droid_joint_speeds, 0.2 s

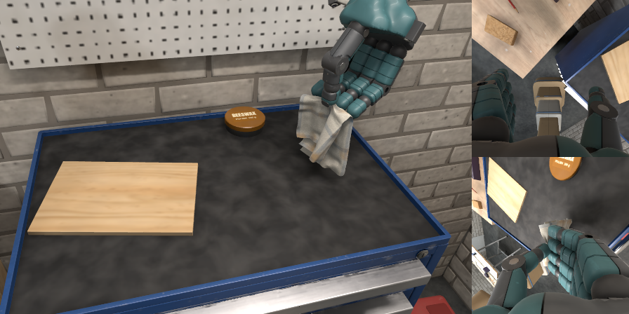R joints -9 89 71 122 -82 86, 377 -635 1125, 20 45 -87, -34 -80 -49, 0, tips 0 -13 181, 43 6 184, 14 6 184, -14 6 184, -43 6 184. L joints 73 -7 41 10 -109 117, 654 -25 1133, 0 0 -100, 0 -100 0, 156, tips 0 97 180, 43 -93 183, 14 -93 183, -14 -93 183, -43 -93 183. Torso joints 674. Camera 230 3 1456, 38 -70 -61, -87 -50 4

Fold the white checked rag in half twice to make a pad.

[-0.17, 0.28, 0.50, -0.37, 0.30, 0.46, 1.00, 0.000, 0.000, 0.000, 0.000, 0.000, 0.000, 0.000, 0.000, 0.000, 0.000, 0.000, 0.000, 0.000, 0.000, 0.000, 0.00, 0.00, 0.00, 0.00, 0.00, 0.00, 0.00, 0.000, 0.000, 0.000, 0.000, 0.000, 0.000, 0.000, 0.000, 0.000, 0.000, 0.000, 0.000, 0.000, 0.000, 0.000, 0.000]
